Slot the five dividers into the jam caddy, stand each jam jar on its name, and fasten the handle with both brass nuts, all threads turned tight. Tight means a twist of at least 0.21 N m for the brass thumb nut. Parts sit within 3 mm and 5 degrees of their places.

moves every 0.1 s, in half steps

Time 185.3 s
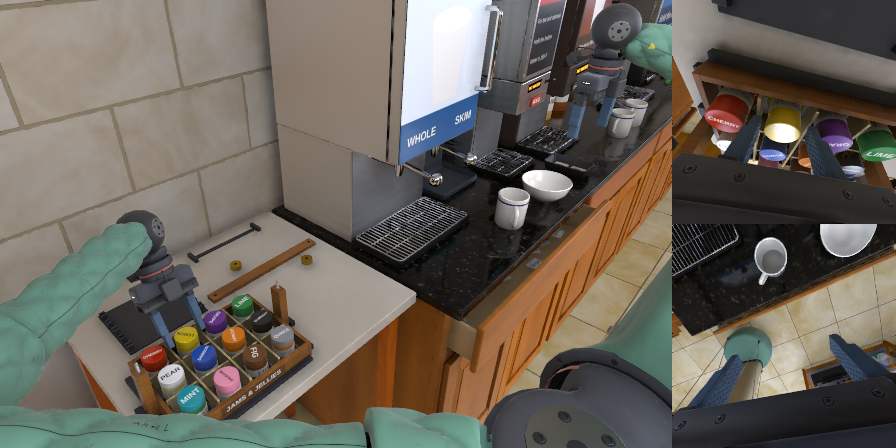C532 R637598502500600500581500558110e744591456 L422664413531590470570500572056e406593304

L497484499
L502474495503496501500
L514468484504490503500
L529470472505472506500
L537480466508450512500e502492436
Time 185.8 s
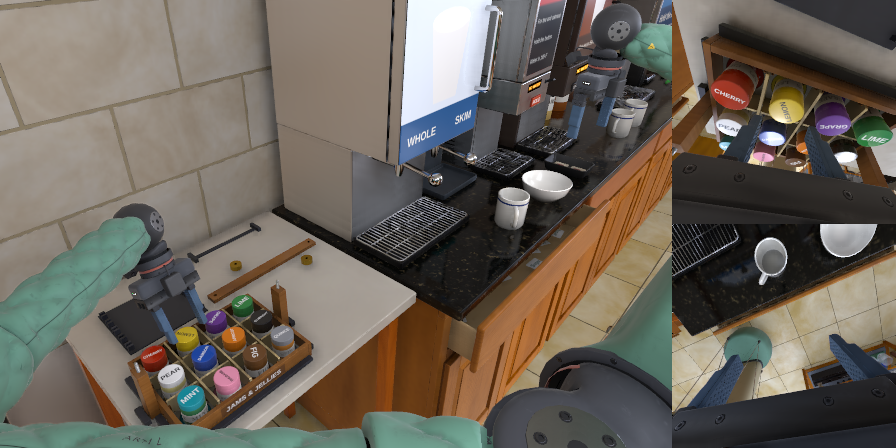C532 R637598502500600500581500558110e744591456 L425658410532592477559500581056e406591298

L539492462510436515500
L536498464508434516500
L531500469506434517500
L528502470505432518500e508496449
L528502470502432517500
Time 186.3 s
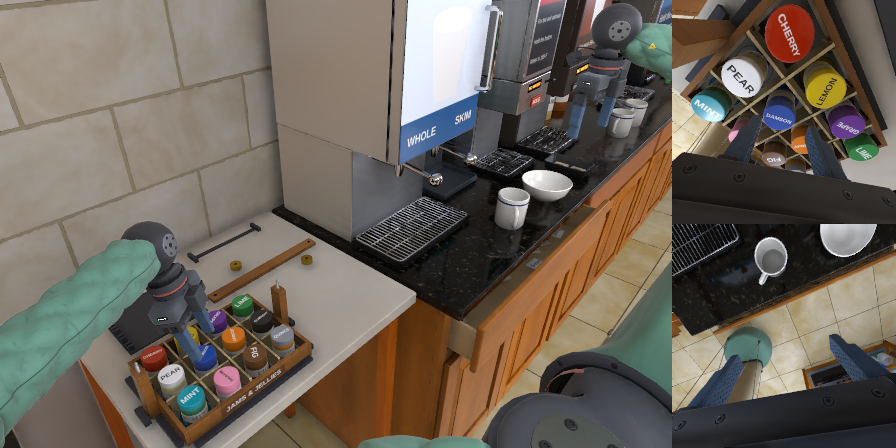C532 R637598502500600500581500558110e744591456 L434659402523597500503500600056e408591278

L527500469500432518500
L528500466496432518500
L529500463494432519500
L530502462493434517500e503492492
L535502458492436515500
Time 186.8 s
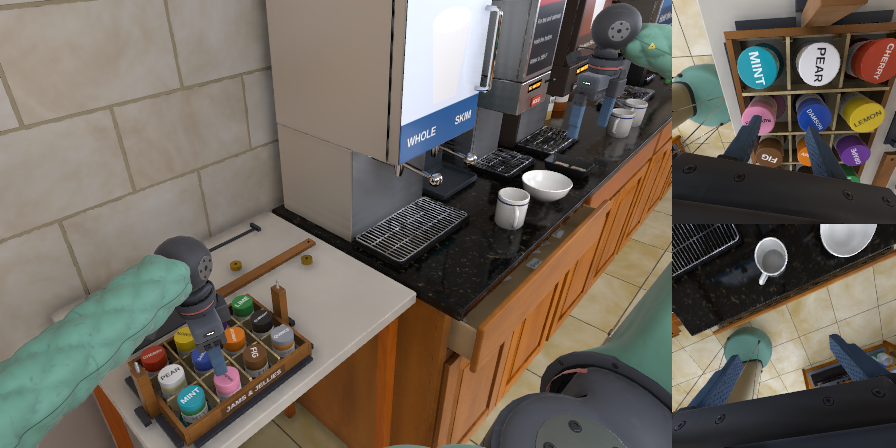C532 R637598502500600500581500558110e744591456 L441659393505600504446499584056e410590269

L532500461492448511500
L526500467492464506500
L514498479495482503500
L506498490498492501500
hold
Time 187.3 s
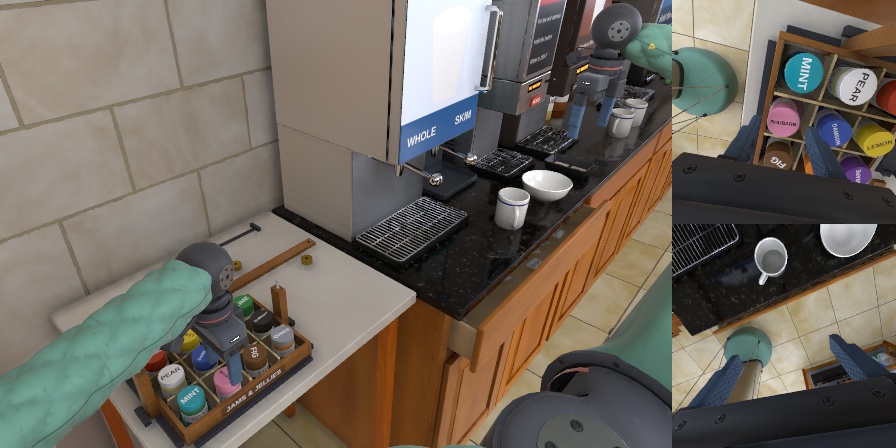C532 R637598502500600500581500558110e744590456 L446659388500600501428500570056e410590267

hold
L501512497
L501524497
L500530496
L498526496
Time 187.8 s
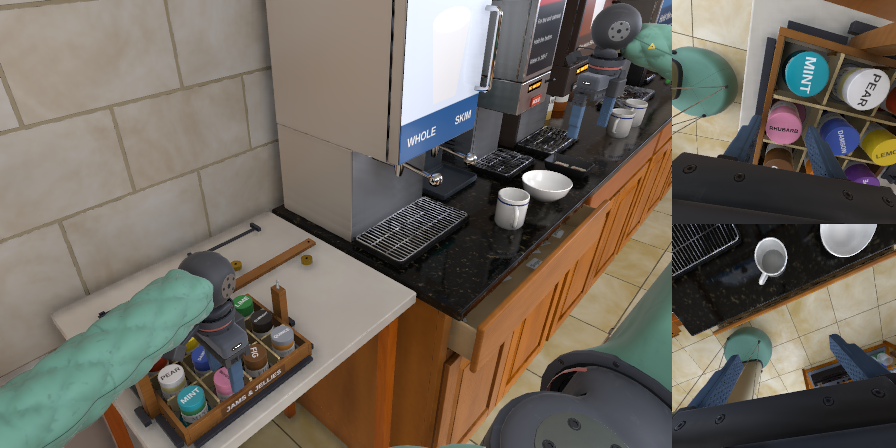C532 R637598502500600500581500558110e744590456 L446664387500600500428500570056e410591267

L498516496
L501504497
hold
hold
L499498498500500500481
L499498498
